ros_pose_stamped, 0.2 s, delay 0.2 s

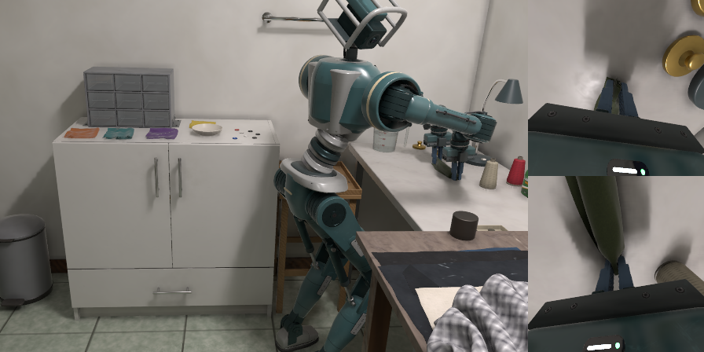R 533 -57 777, 8 -3 -100, 94 -32 9, 10. L 598 125 779, 10 -3 -99, 94 -33 10, 12. Base. Camera -887 -1383 1416, 38 86 -35, 92 -40 4
right_pose: {position: {x: 0.5332, y: -0.0575, z: 0.7771}, orientation: {x: 0.813, y: 0.581, z: 0.025, w: 0.038}}
right_gripper: {position: 0.0097}
left_pose: {position: {x: 0.5979, y: 0.1247, z: 0.7785}, orientation: {x: 0.814, y: 0.578, z: 0.030, w: 0.042}}
left_gripper: {position: 0.0123}
base: {forward: 0.0000, left: 0.0000, turn_left: 0.000}

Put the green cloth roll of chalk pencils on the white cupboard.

right_pose: {position: {x: 0.5333, y: -0.0575, z: 0.7771}, orientation: {x: 0.813, y: 0.581, z: 0.025, w: 0.038}}
right_gripper: {position: 0.0049}
left_pose: {position: {x: 0.5979, y: 0.1247, z: 0.7784}, orientation: {x: 0.814, y: 0.578, z: 0.030, w: 0.041}}
left_gripper: {position: 0.0038}
base: {forward: -0.0001, left: 0.0000, turn_left: 0.000}
